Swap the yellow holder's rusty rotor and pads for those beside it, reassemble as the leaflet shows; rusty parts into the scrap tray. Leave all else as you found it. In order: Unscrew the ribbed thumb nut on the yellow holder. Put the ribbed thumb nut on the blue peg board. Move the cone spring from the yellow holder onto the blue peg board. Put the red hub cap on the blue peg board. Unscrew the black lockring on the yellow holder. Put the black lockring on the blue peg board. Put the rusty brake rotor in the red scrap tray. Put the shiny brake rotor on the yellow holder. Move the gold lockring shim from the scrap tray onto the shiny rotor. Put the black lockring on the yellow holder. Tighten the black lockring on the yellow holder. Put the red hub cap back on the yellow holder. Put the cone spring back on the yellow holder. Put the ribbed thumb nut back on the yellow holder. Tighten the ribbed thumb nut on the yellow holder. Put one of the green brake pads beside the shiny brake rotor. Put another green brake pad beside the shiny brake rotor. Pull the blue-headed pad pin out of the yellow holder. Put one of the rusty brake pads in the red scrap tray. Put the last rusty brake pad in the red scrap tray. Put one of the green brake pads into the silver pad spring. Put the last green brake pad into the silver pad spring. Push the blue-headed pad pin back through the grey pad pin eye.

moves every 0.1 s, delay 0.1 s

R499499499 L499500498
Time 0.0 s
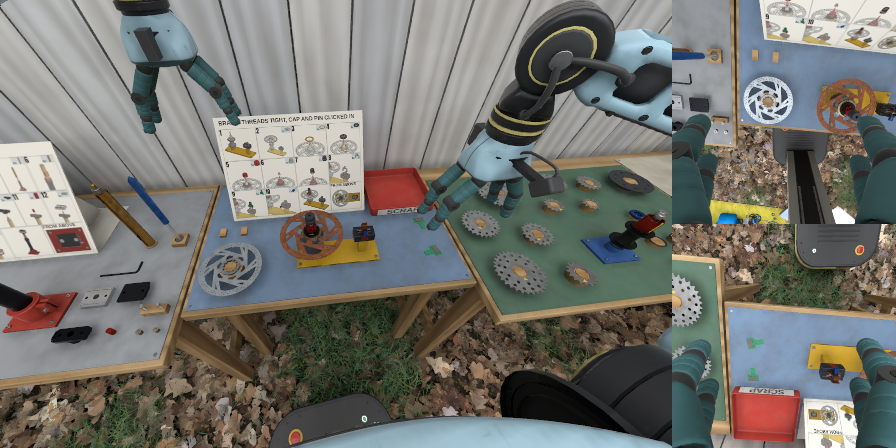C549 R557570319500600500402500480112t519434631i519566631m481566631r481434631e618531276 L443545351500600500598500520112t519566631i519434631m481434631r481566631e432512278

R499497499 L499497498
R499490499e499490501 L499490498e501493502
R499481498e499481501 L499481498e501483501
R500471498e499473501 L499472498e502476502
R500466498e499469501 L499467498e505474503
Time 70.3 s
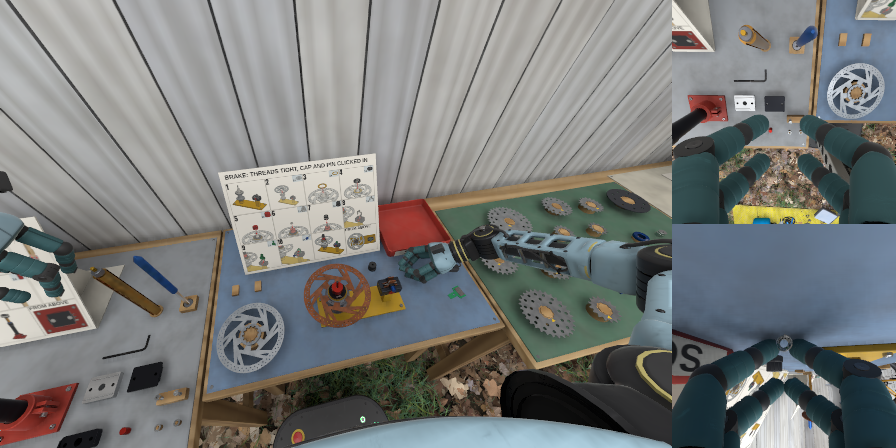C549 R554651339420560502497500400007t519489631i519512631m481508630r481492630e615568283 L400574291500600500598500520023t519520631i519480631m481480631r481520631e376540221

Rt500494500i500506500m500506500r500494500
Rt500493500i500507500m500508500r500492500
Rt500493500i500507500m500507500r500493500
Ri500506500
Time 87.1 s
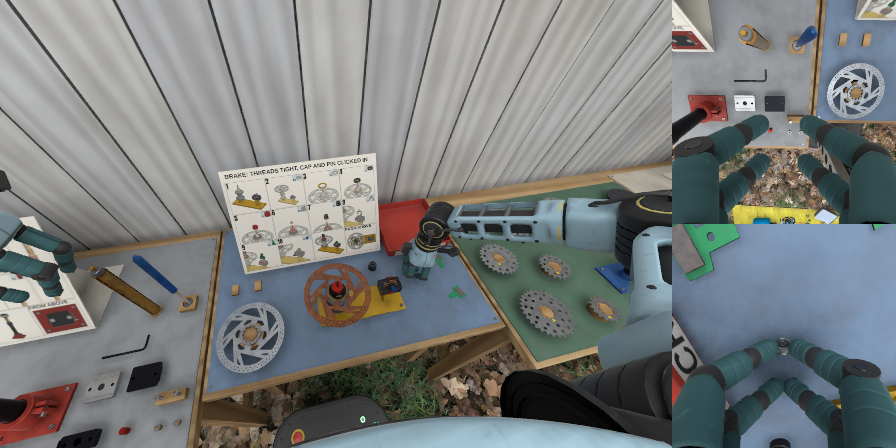C549 R559653339497600500489500401008t518488631i519512631m481507631r481492631e608557295 L400574291500600500598500520023t519520631i519480631m481480631r481520631e376540221

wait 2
R500498499500500501500
R500495499501500503500
R499492499501500509500
R498490499502500516500
R495491499502501524500
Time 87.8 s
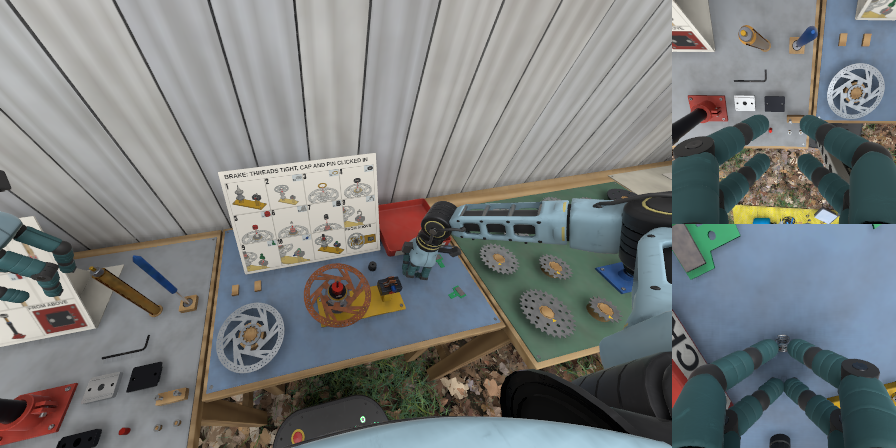C549 R559652339494600501489500401005t518488631i519510631m481507631r481492631e609556294 L400574291500600500598500520023t519520631i519480631m481480631r481520631e376540221

R493492500503501530500
R492494500504502533500t500504500i500496500m500497500r500504500
R492495501505502535500t500505500
R493497502505502535500
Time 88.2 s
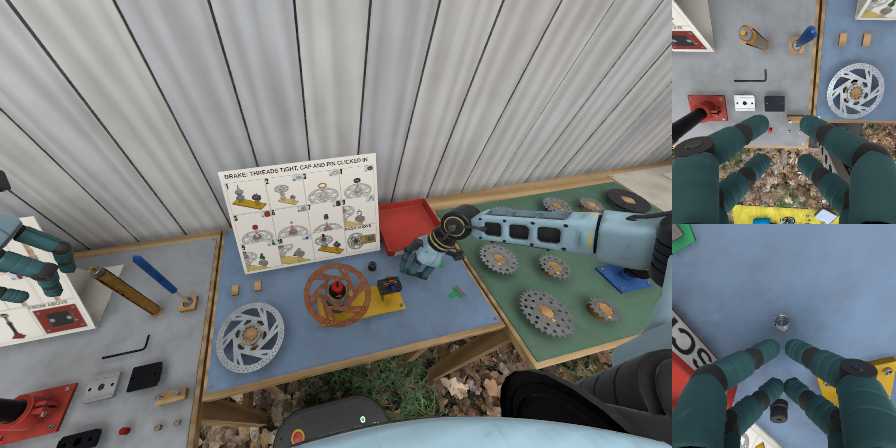C549 R556650338465594503488499401002t518490631i519508630m481507631r481492631e615557286 L400574291500600500598500520023t519520631i519480631m481480631r481520631e376540221

R493498502505502535500t500501500i500500501m500499500r500502500
R494500502505502533500t500501500i500498500m500497499r500503499
R496500502505502526500t500501499i500498499
R498500502504502516500
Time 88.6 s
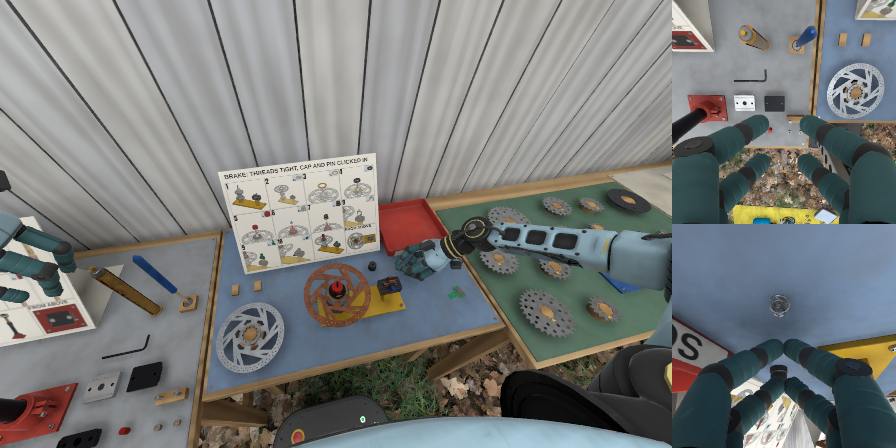C549 R552649339434574507487498401000t518492631i519507631m481507632r481493632e618562281 L400574291500600500598500520023t519520631i519480631m481480631r481520631e376540221

Rt500502499i500498499m500496499r500504499
hold
hold
hold
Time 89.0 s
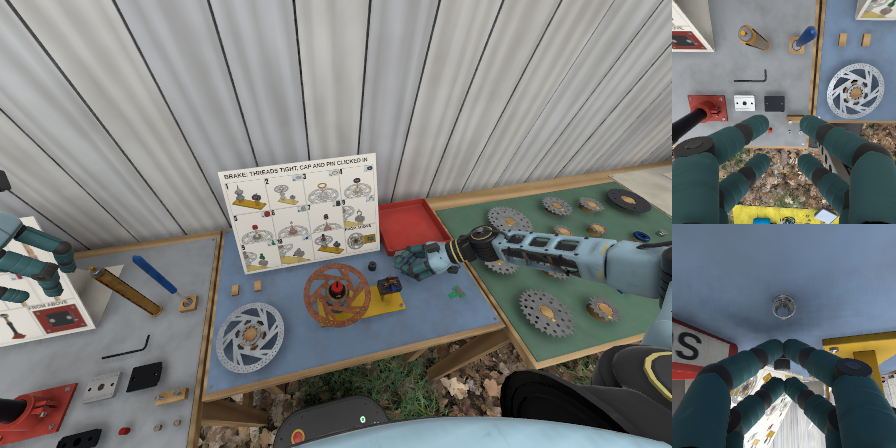C549 R551649340424564511486500401000t518493631i519506631m481507632r481494632e618564280 L400574291500600500598500520023t519520631i519480631m481480631r481520631e376540221

hold
R502498498499499491500t500501500i500499500m500498499r500502499
R503496498498497482500t500496500i500503500m500502499r500497499
R505495498497497474500t500492500i500509500m500508499r500491499
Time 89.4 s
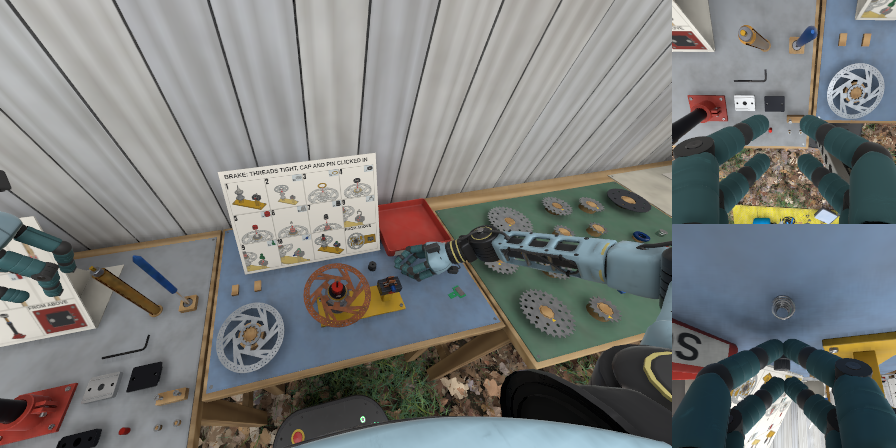C549 R552649339425566511486500401000t518493631i519507631m481507632r481494632e618564280 L400574291500600500598500520023t519520631i519480631m481480631r481520631e376540221

R506495499497498471500t500490500i500511500m500510499r500489499
R507496499497499470500i500509500
R508498499497500469500r500495500
R509500499497500469500
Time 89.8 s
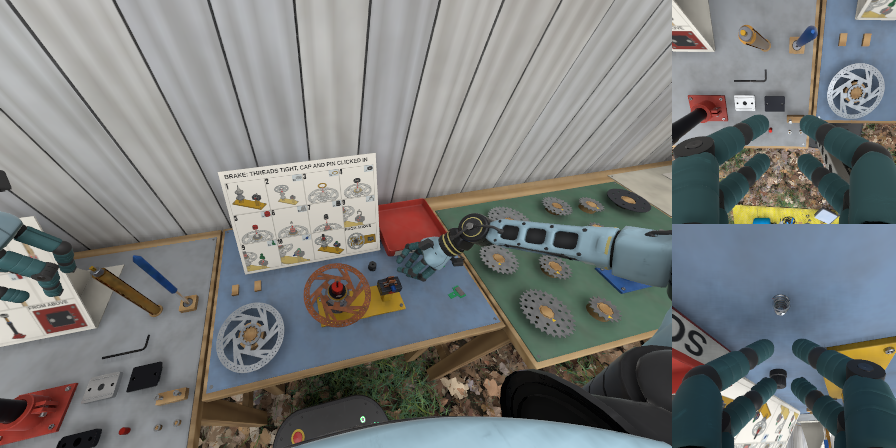C549 R554648339447584505489499401016t518484631i519516631m481515631r481484631e618559282 L400574291500600500598500520023t519520631i519480631m481480631r481520631e376540221

R510501500497500469500
R510502499497500469500m500501500
R510503499498500470500
R507502499499500478500
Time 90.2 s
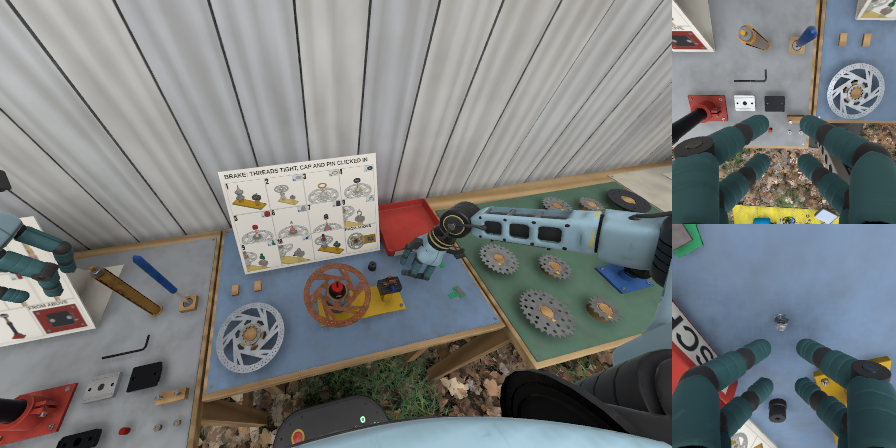C549 R557649338477597502489499401019t518482631i519518631m481517631r481483631e614557288 L400574291500600500598500520023t519520631i519480631m481480631r481520631e376540221

R504501500500500487500
hold
hold
hold
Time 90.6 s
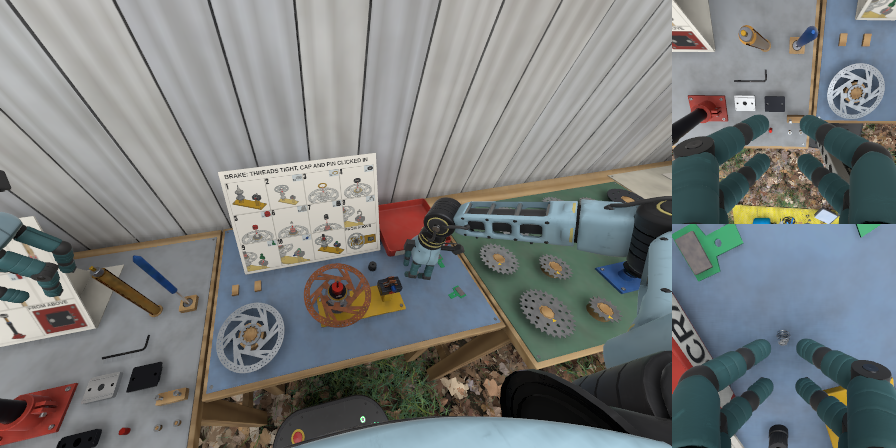C549 R559649338496600501489500401019t518482631i519518631m481518631r481483631e611556292 L400574291500600500598500520023t519520631i519480631m481480631r481520631e376540221

hold
R501504499500501500500
R502509499500502500500
R502512500
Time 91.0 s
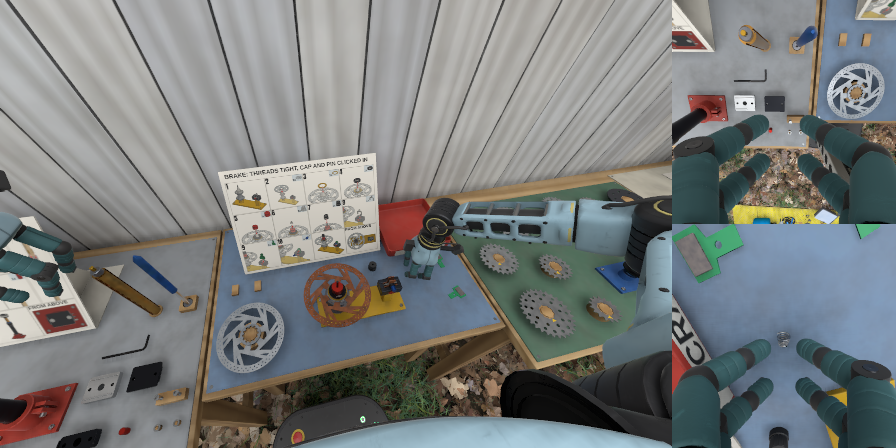C549 R560650338496600501488500401019t518482631i519518631m481518631r481483631e610556293 L400574291500600500598500520023t519520631i519480631m481480631r481520631e376540221

R501511500
R500508499
hold
hold
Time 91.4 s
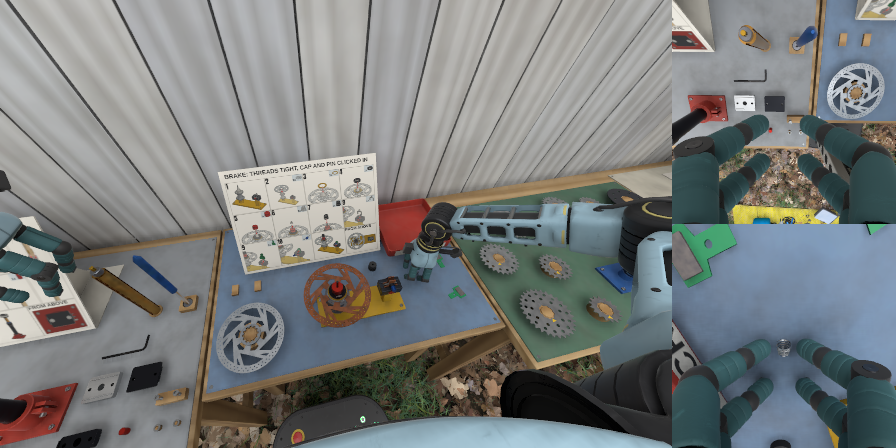C549 R560653338496600501487500401019t518482631i519518631m481518631r481483631e609558293 L400574291500600500598500520023t519520631i519480631m481480631r481520631e376540221

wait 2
Rt500505500i500495500m500495500r500505500
hold
Rt500505500r500505500
Rt500505500i500495500m500495500r500505500
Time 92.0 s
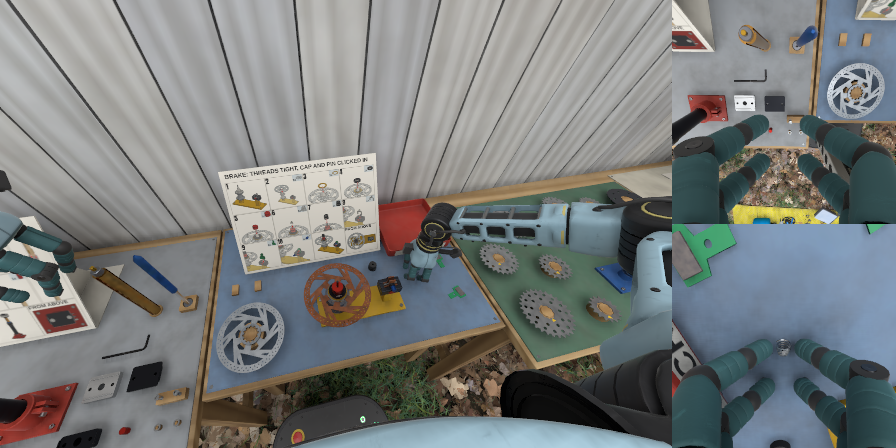C549 R560653338497600501487500401014t518485631i519515631m481515631r481486631e609558294 L400574291500600500598500520023t519520631i519480631m481480631r481520631e376540221

Rt500505500i500495500m500495500r500505500
Rt500503500i500498500r500505500
Rt500499500i500500499m500495500r500505500
Rt500499499i500500499m500495500r500505500
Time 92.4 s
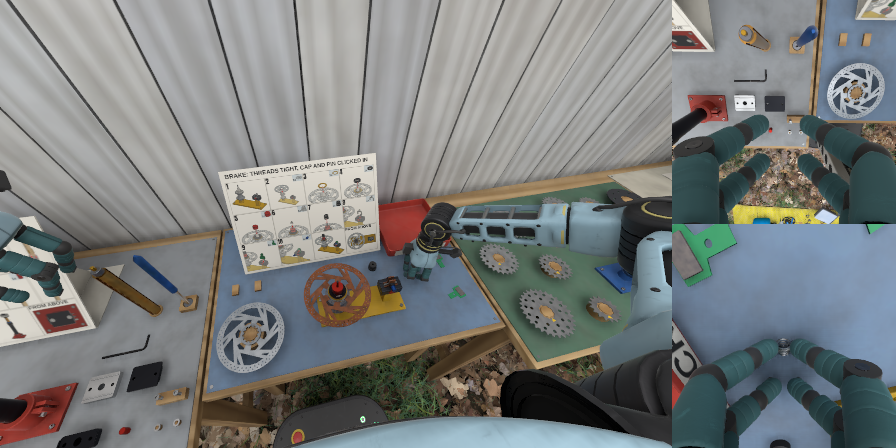C549 R560653338497600501487500401009t519488632i519513632m481510631r481491631e609558294 L400574291500600500598500520023t519520631i519480631m481480631r481520631e376540221

Rm500495500
Rt500503499i500496499m500498499r500503498
hold
Rr500502498
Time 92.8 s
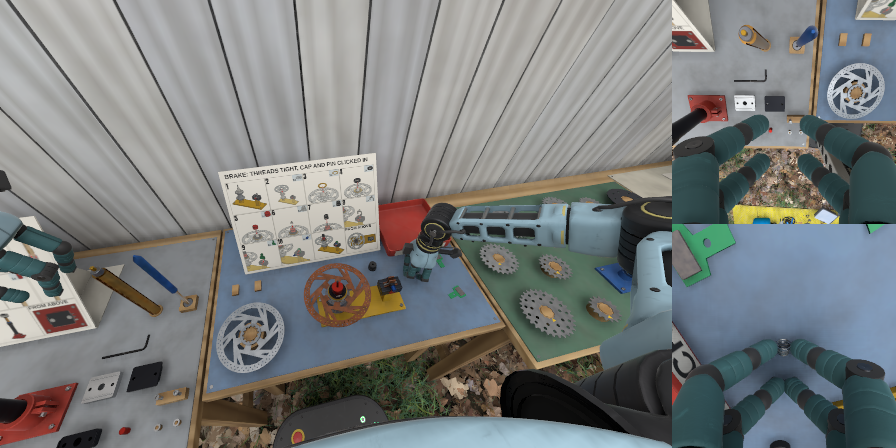C549 R560654338497600501487500401009t519488631i519513631m481507631r481494631e609558294 L400574291500600500598500520023t519520631i519480631m481480631r481520631e376540221

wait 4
R501499500e498498502
R501497500500500501500e500495501
R500494500501500505500
R499491500501500511500
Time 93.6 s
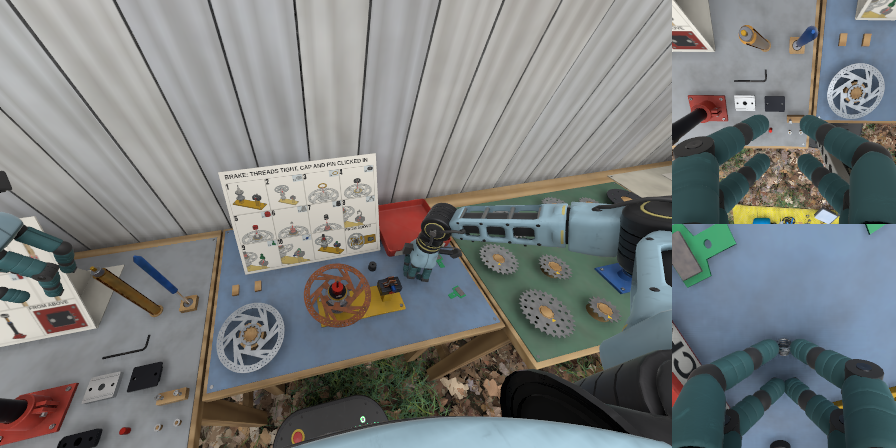C549 R560654338496600501487500401008t519488631i519513631m481507631r481493631e609557294 L400574291500600500598500520023t519520631i519480631m481480631r481520631e376540221

R496490499502500519500
R493491499503500527500
R491493500504501532500
R490495501504501534500
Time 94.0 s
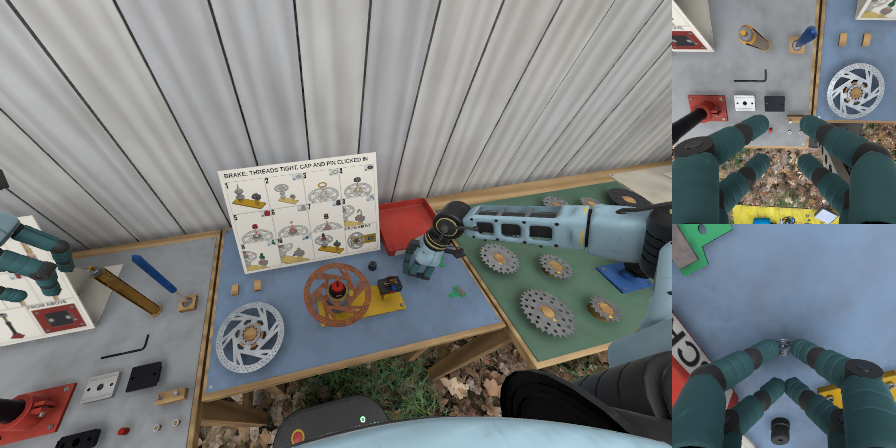C549 R558650338479598502487499401008t519488631i519513631m481507631r481493631e613556289 L400573291500600500598500520023t519520631i519480631m481480631r481520631e376540221

R490496502505501535500
R491497502505502535500
R492499502506502535500
R493501503506502533500
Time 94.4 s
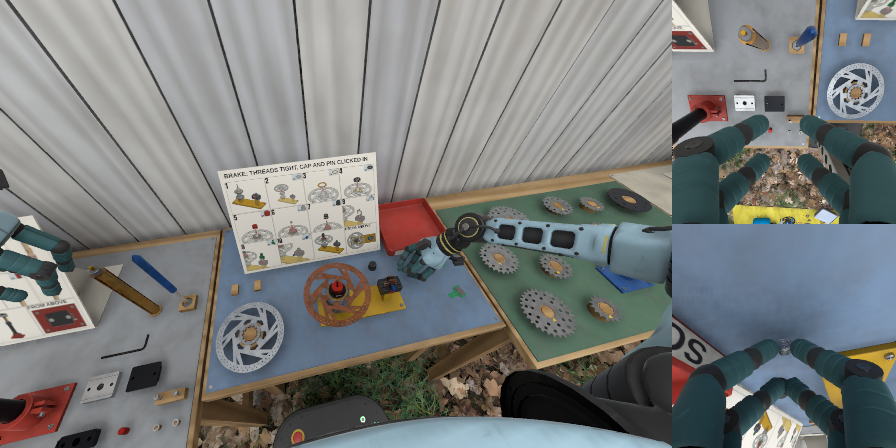C549 R553649339445583506487498401008t519488631i519513631m481507631r481493631e618559282 L400573291500600500598500520023t519520631i519480631m481480631r481520631e376540221

R495504503505502526500
R497505503504502517500
R499505501
R501503499
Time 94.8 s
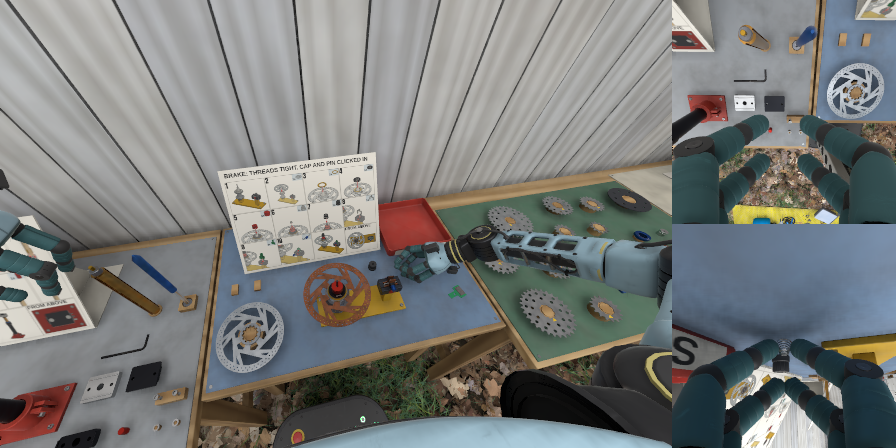C549 R551649340423563510486499401008t519488631i519513631m481507631r481493631e617565281 L400573291500600500598500520023t519520631i519480631m481480631r481520631e376540221

R502502498
R503500498500500501500
hold
R502500499
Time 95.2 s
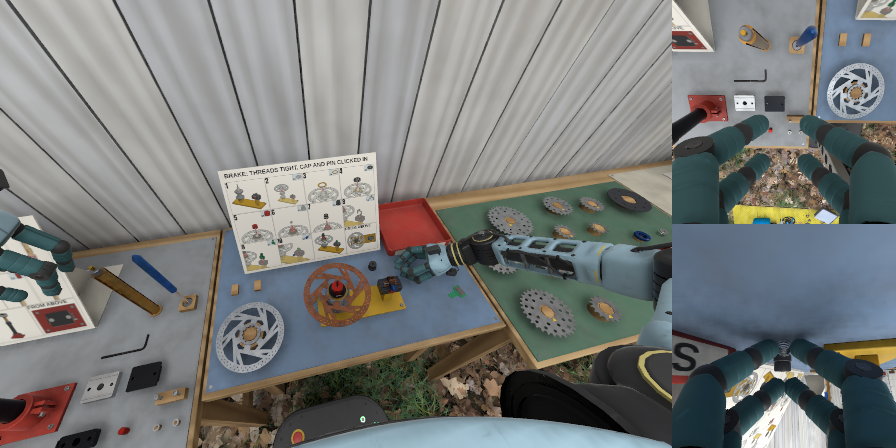C549 R552650340421560512485500401008t519488631i519513631m481507631r481493631e617566281 L400573291500600500598500520023t519520631i519480631m481480631r481520631e376540221

hold
hold
R502501499501500503500
R502501499501500505500
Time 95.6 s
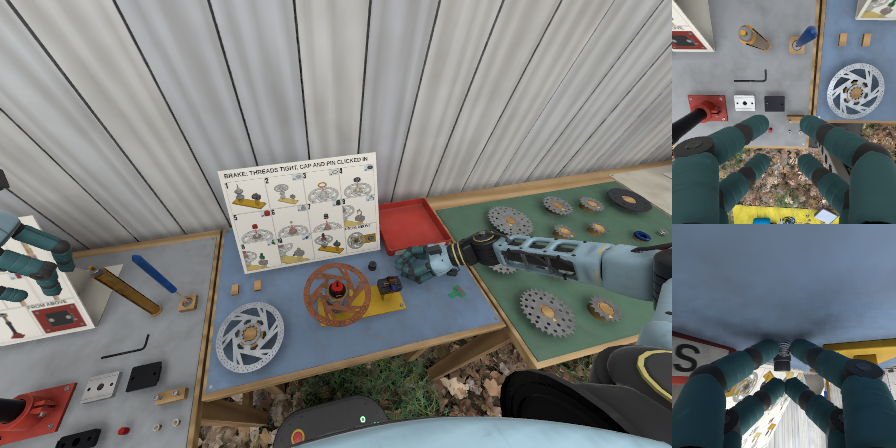C549 R552650340421560512485500401008t518488631i519513631m481507631r481493631e617566281 L400573291500600500598500520023t519520631i519480631m481480631r481520631e376540221

R503501499501500508500
R503501499501500508500
R503500499501500506500
hold
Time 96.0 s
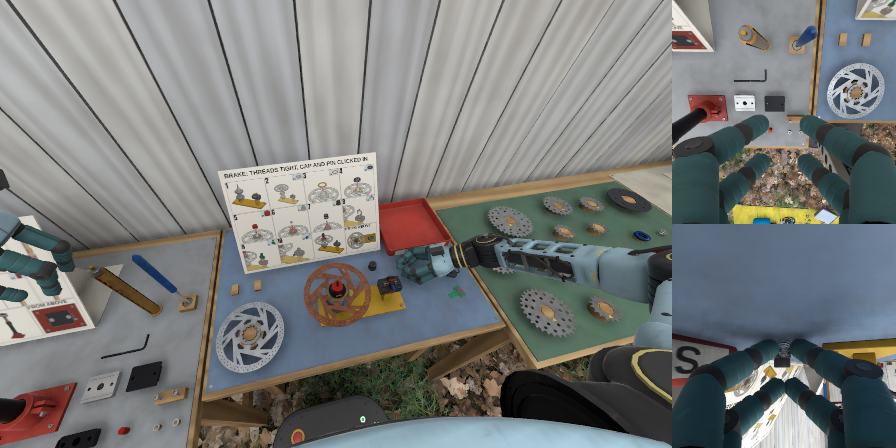C549 R553650340417554512486500401008t518488631i519513631m481507631r481493631e617567281 L400573291500600500598500520023t519520631i519480631m481480631r481520631e376540222

R501500499
hold
hold
R503500499t500502500m500499499
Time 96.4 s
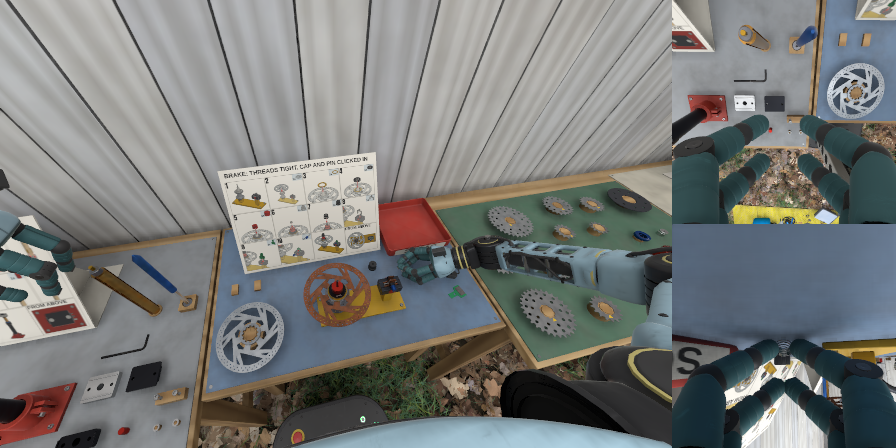C549 R553650340415552512486500401008t518488631i519513631m481507631r481493631e617568280 L400573291500600500598500520023t519520631i519480631m481480631r481520631e376540221

R505499498t500501500i500499500m500499500r500501500
R507498498t500499500i500501500m500501500r500499500
R508497498t500497500i500503500m500503500r500496500
Rt500495500i500505500m500505500r500494500
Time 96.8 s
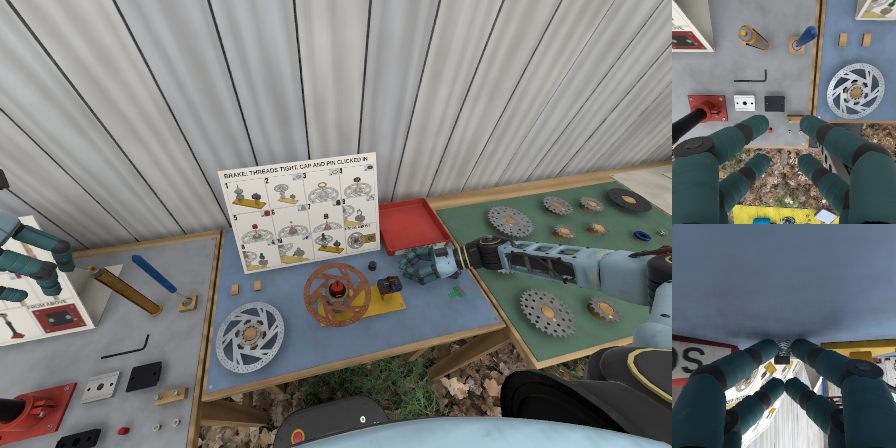C549 R554650339415552512485500401010t518487631i519514631m481508631r481493631e617568280 L400573291500600500598500520023t519520631i519480631m481480631r481520631e376540221

Rt500492500i500508500m500510500r500489500
Rt500495500i500504500m500509500
Rm500507500r500493500
hold
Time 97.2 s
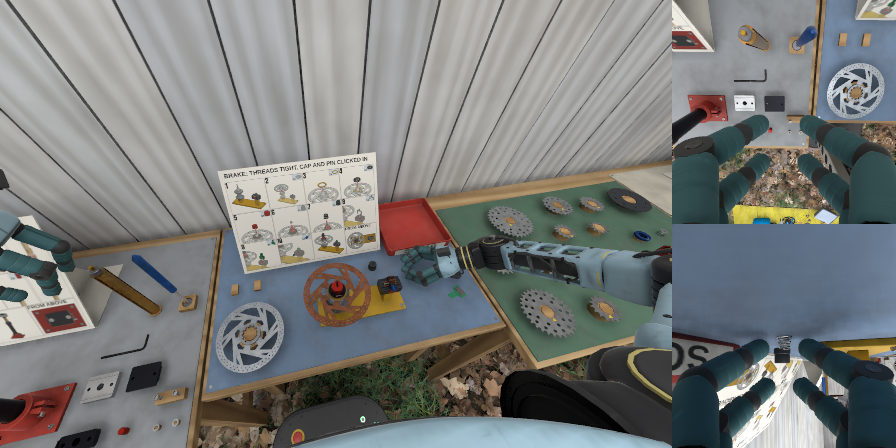C549 R555649339415552512485500401023t518481631i519519631m481517631r481483631e617567279 L400573291500600500598500520023t519520631i519480631m481480631r481520631e376540221

hold
Rt500494500i500506500m500507500r500493500
Rm500507500r500493500
hold
hold
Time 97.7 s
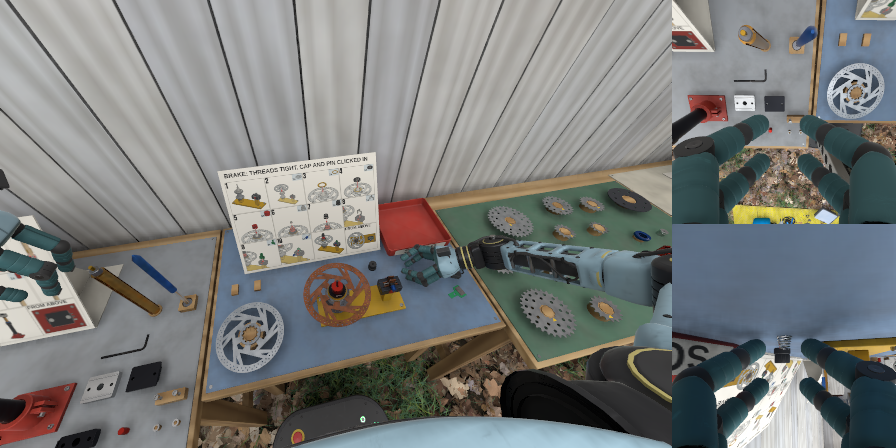C549 R555649339415552512486500401030t518477631i519523631m481523631r481478631e617567279 L400573291500600500598500520023t519520631i519480631m481480631r481520631e376540221

hold
hold
R500492499
R500477499
R499458499501499500500
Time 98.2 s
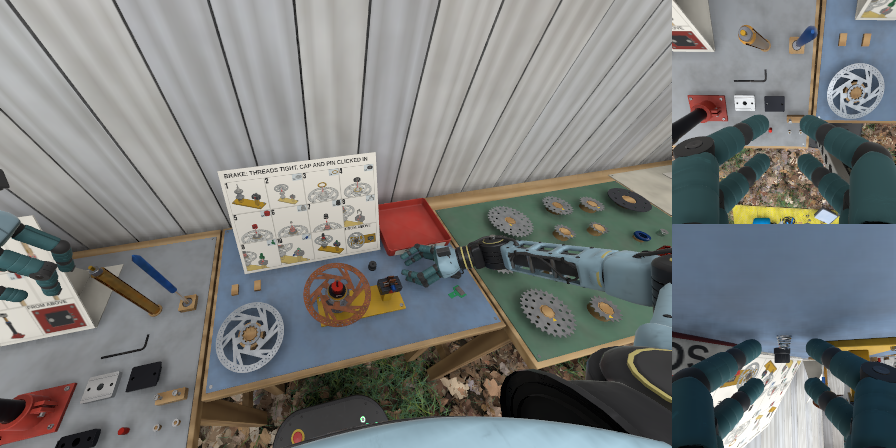C549 R555649339415552512486500401035t518475631i519525631m481526631r481475631e618567279 L400573291500600500598500520023t519520631i519480631m481480631r481520631e376540221

R497439497501496498500
R486433491503486493500
R471440483505470485500
R458454476508456478500e490491522
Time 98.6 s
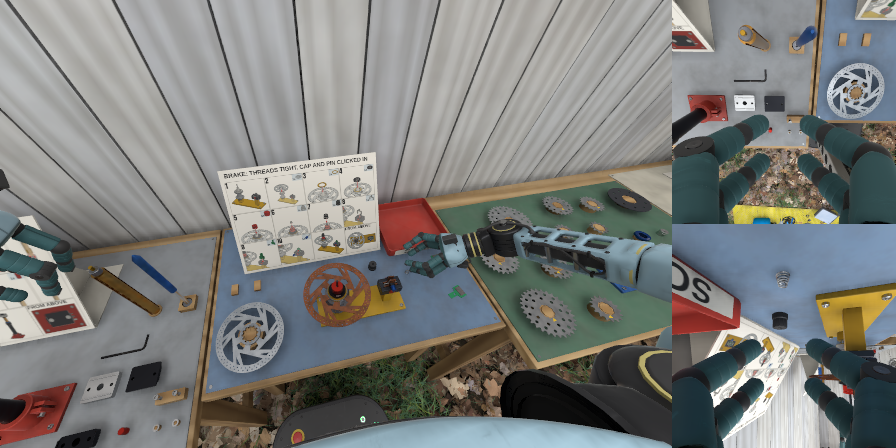C549 R554633338416554509490501401035t518475631i519525631m481526631r481474631e622560274 L400573291500600500598500520023t519520631i519480631m481480631r481520631e376540221

R451467472510448472500e478496541
R448475471512445470500e468494553
R447478470513444469500e457495560
R446479468518444473500e451492559
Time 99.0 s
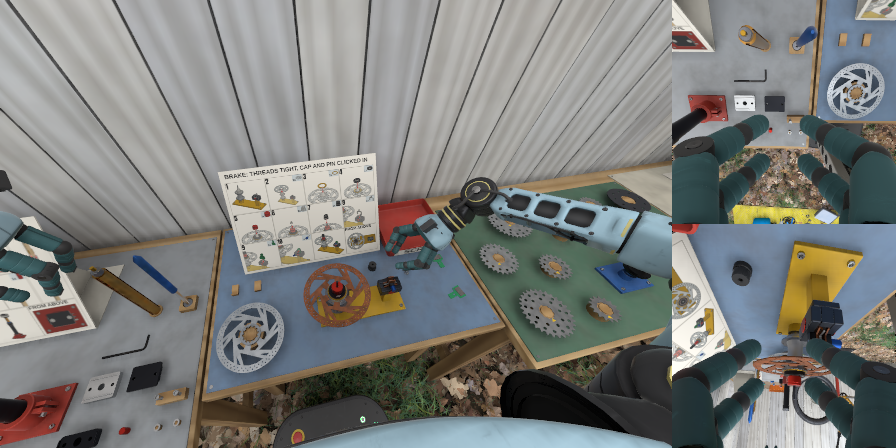C549 R540621329437574477541506409035t518475631i519525631m481526631r481474631e617558283 L400574291500600500598500520023t519520631i519480631m481480631r481520631e376540221

R446479467524444478500
R446479465529444485500
R446479464531444489500
R448483464530445491500
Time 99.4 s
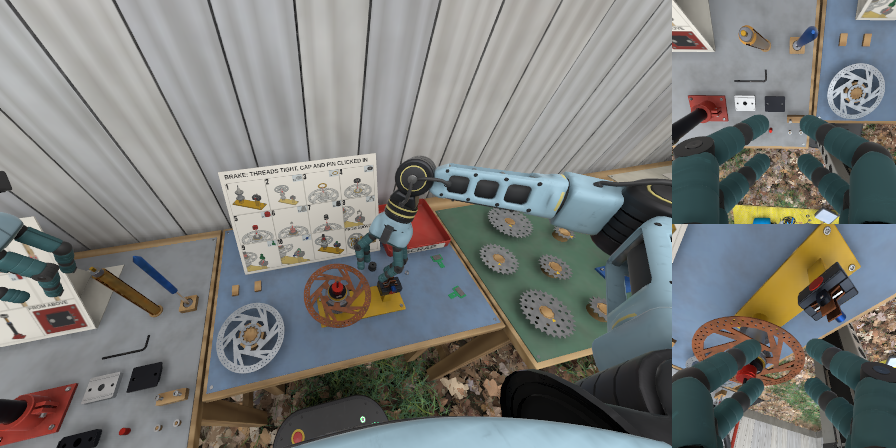C549 R523615319478593470587505452035t518475631i519525631m481526631r481474631e603555300 L400574290500600500598500520023t519520631i519480631m481480631r481520631e376540221

R451491466529448492500e438484532
R461504473523458494500e448490524
R476519483514474497500e465499514
R490530491
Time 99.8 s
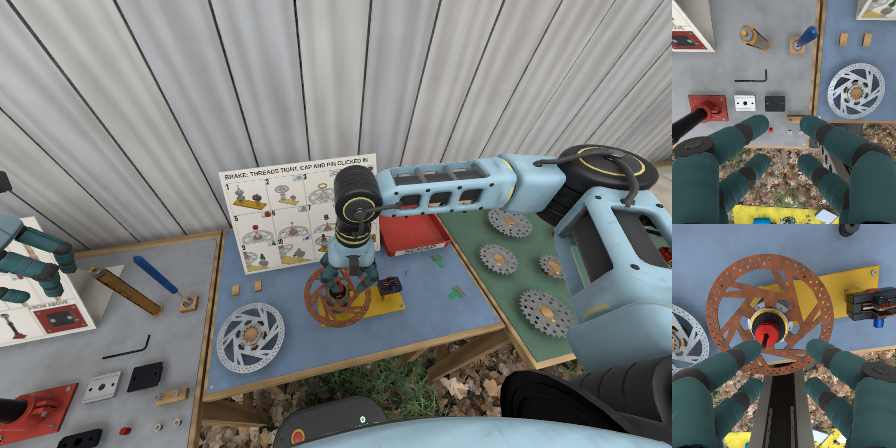C549 R508613309499600495600502509035t518475631i519525631m481526631r481474631e585551311 L400574291500600500598500520023t519520631i519480631m481480631r481520631e376540221

R498536496
R501531498
hold
R501509499
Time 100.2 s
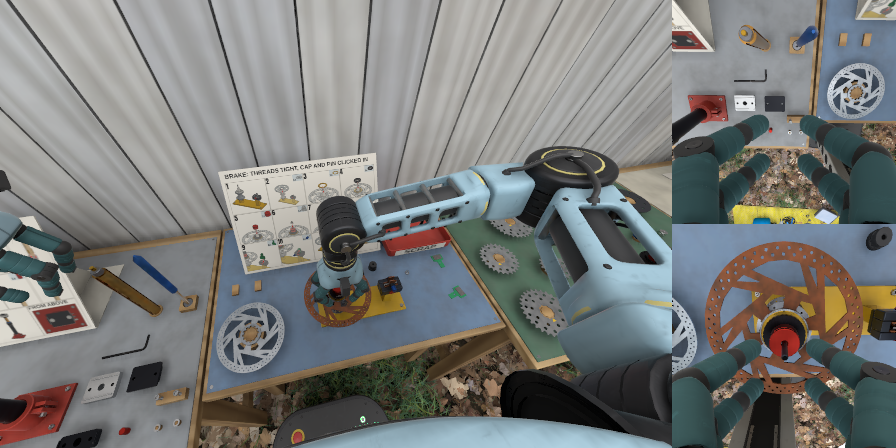C549 R505622307500600500598500520035t518475631i519525631m481526631r481474631e580554312 L400574291500600500598500520023t519520631i519480631m481480631r481520631e376540221

hold
hold
hold
hold
hold
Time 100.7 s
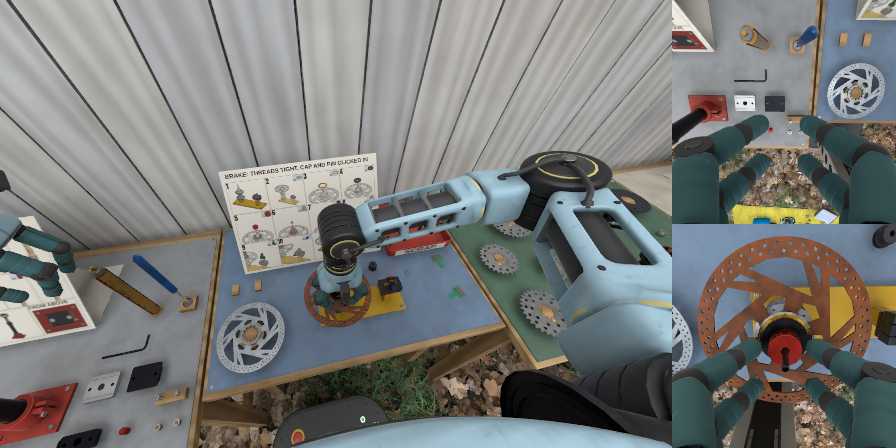C549 R505625307500600500598500520035t518475631i519525631m481526631r481474631e580555312 L400574291500600500598500520023t519520631i519480631m481480631r481520631e376540221

Rt500505500i500494500m500489500r500511500
hold
Rt500505500m500495500r500505500
Rt500506500i500494500m500496500r500504500
Rt500506500i500499500
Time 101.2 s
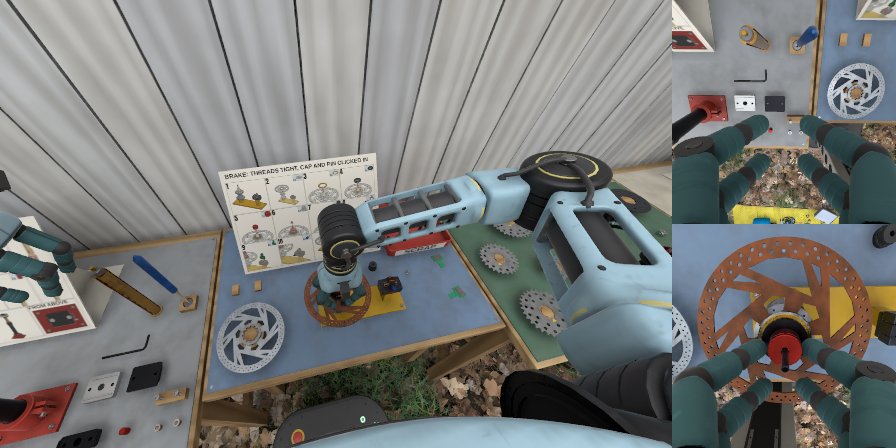C549 R505625307500600500598500520026t518479631i519521631m481517631r481483631e580555312 L400574291500600500598500520023t519520631i519480631m481480631r481520631e376540221

Rt500505498i500491497m500491497r500509497
Rt500515493i500475488m500477489r500523489
Rt500522488i500463479m500467480r500533480
R501498499t500519491i500467483m500476486r500524486
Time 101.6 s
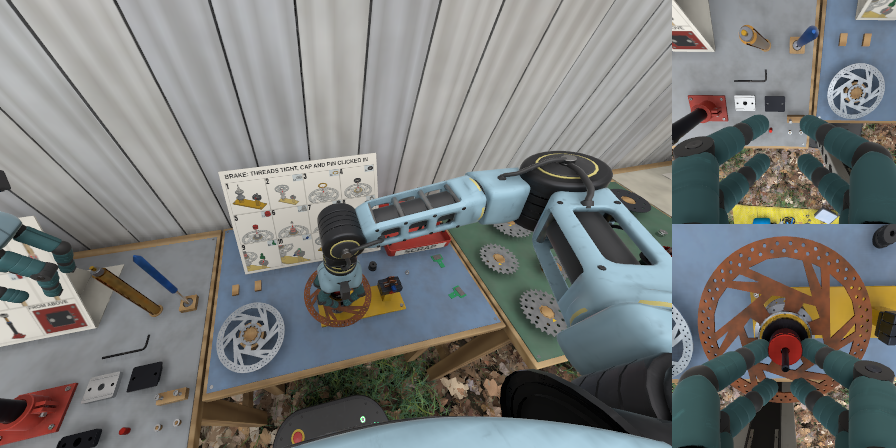C549 R505625307500600500598500520021t518482631i519519631m481510629r481490629e580555313 L400574291500600500598500520023t519520631i519480631m481480631r481520631e376540221

R501495500t500519492m500481489r500519489
R501489500m500481489r500519489
R501481500
R501475500
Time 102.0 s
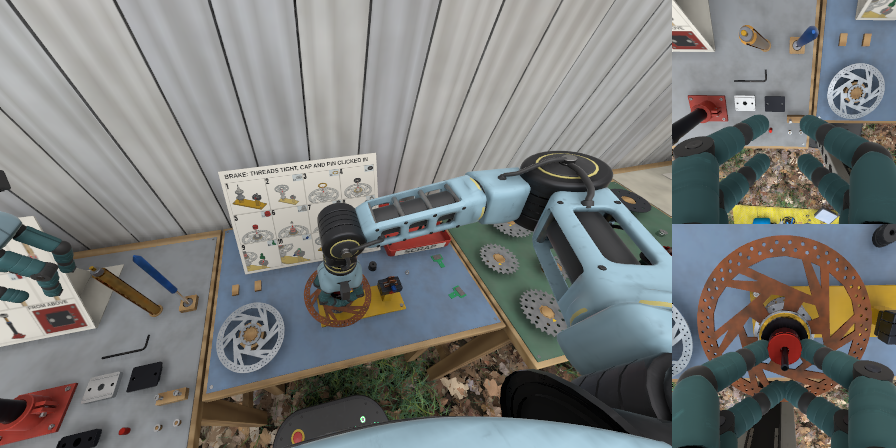C549 R505624307500600499598500520019t518483630i519518631m481505627r481495627e580554312 L400574291500600500598500520023t519520631i519480631m481480631r481520631e376540221

R501473500
R501476500i500470485m500482490r500518490
hold
Rt501513496i500478491m500489495r500511495
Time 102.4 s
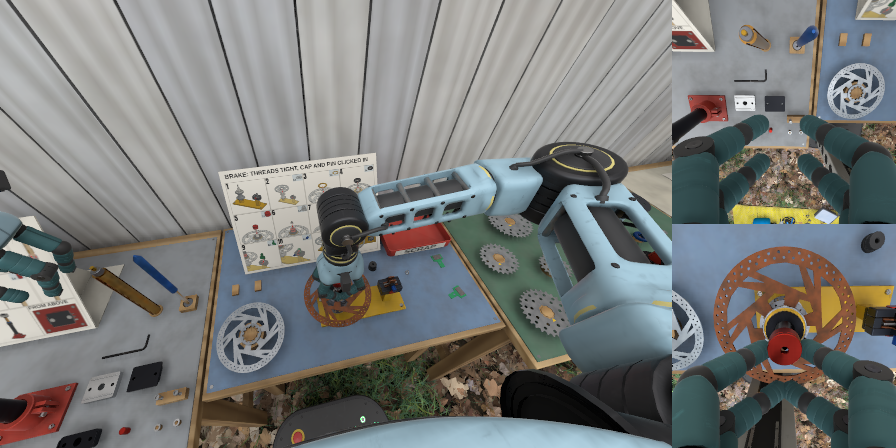C549 R505616308500600500598500520019t518483630i519518631m481505627r481495627e581551312 L400574291500600500598500520023t519520631i519480631m481480631r481520631e376540221

Rt501507498i500486495m500497499r500503499
hold
Ri500487496m500497499r500503499
R504499499t500507498m500498499r500502499
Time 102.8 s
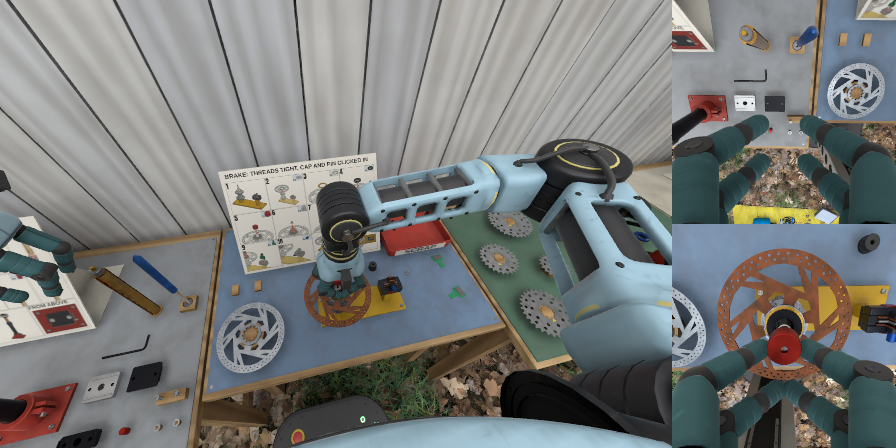C549 R505614307500600500598500520020t519482631i519518631m481506628r481494628e581550312 L400574291500600500598500520023t519520631i519480631m481480631r481520631e376540221

R518496500i500488496
R537494501
R557502503m500498499r500502499
R571513503i500487496m500497499r500503499
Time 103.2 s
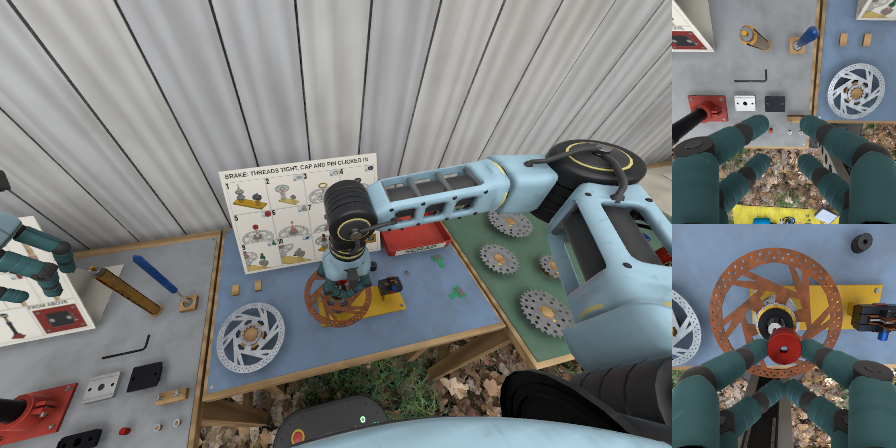C549 R509613308500600500598500520021t519482631i519519631m481507628r481493628e586550310 L400574290500600500598500520023t519520631i519480631m481480631r481520631e376540221

R579523503t500509497i500485495m500495498r500505498
R582526503t499510497i500483494m500493497r500507497
R582528503t499512496i500481493m500491496r500509496
R582528503t500513495i500479492m500490495r500510495
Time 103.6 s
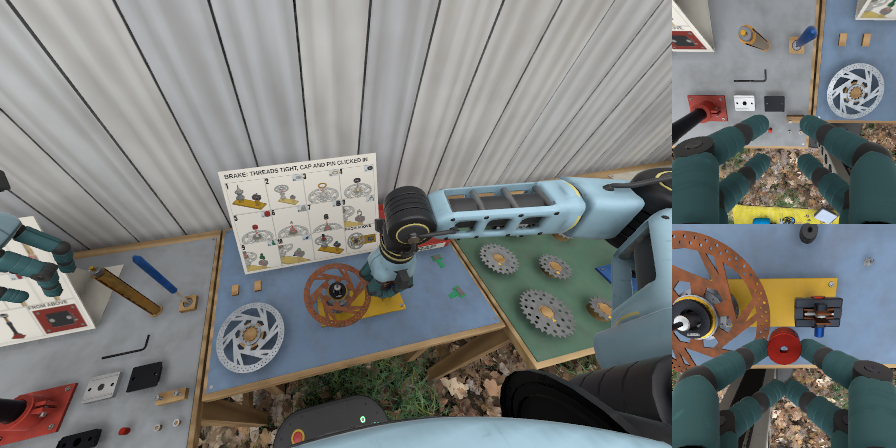C549 R532619309499600500598501520020t519482631i519518631m481506628r481494628e607552296 L400574291500600500598500520023t519520631i519480631m481480631r481520631e376540221

R581531503t500514495i500478491m500489494r500511494
R577534502t500513495i500479491
R560545501i500480492m500491495r500509495
R541554500
